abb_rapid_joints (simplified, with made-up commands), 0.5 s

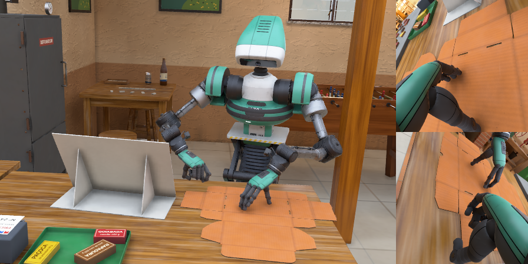R joints 45 41 -37 90 84 -75 -54, 520 -150 813, 2 6 -100, 17 98 6, 31, tips 16 15 107, 16 78 107, 7 44 74, -10 40 66, -21 39 60. L joints 46 27 -35 86 54 -67 -22, 588 108 796, 2 -1 -100, -65 76 -2, 96, tips 15 12 123, 21 -106 124, 4 -107 125, -13 -107 122, -28 -104 102. Torso joints 220. Base. Camera 2072 336 1461, -92 -29 -26, -31 95 4
T_ROB_R: MoveAbsJ [45.5,40.5,-36.7,90.3,83.8,-74.6,-54.1], v10, fine, tool0;
T_ROB_R: g_MoveTo 30.6;
T_ROB_R: Set_thumb [16.0,15.2,107.1];
T_ROB_R: Set_index [15.9,78.1,107.4];
T_ROB_R: Set_middle [6.5,43.6,74.2];
T_ROB_R: Set_ring [-9.7,39.9,66.3];
T_ROB_R: Set_little [-20.9,39.0,59.8];
T_ROB_L: MoveAbsJ [45.7,27.3,-35.4,85.6,54.4,-66.7,-21.8], v10, fine, tool0;
T_ROB_L: g_MoveTo 96.0;
T_ROB_L: Set_thumb [15.3,12.2,123.0];
T_ROB_L: Set_index [21.0,-105.6,124.3];
T_ROB_L: Set_middle [3.9,-106.8,125.0];
T_ROB_L: Set_ring [-13.0,-107.2,121.7];
T_ROB_L: Set_little [-28.0,-104.3,102.2];
Set_torso [220.5];
Set_base [0.0,0.0,0.0];

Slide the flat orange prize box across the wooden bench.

T_ROB_R: g_MoveTo 30.5;
T_ROB_R: Set_thumb [16.0,14.9,107.0];
T_ROB_R: Set_index [15.9,78.9,107.9];
T_ROB_R: Set_middle [6.5,43.6,74.1];
T_ROB_R: Set_ring [-10.6,39.9,66.4];
T_ROB_R: Set_little [-21.4,39.1,59.8];
T_ROB_L: MoveAbsJ [36.7,34.1,-33.5,100.6,53.5,-67.1,-15.7], v150, fine, tool0;
T_ROB_L: Set_thumb [15.4,12.4,123.3];
T_ROB_L: Set_index [21.5,-105.8,123.9];
T_ROB_L: Set_middle [4.2,-106.8,124.9];
T_ROB_L: Set_ring [-12.9,-107.2,121.8];
T_ROB_L: Set_little [-28.5,-104.8,101.8];
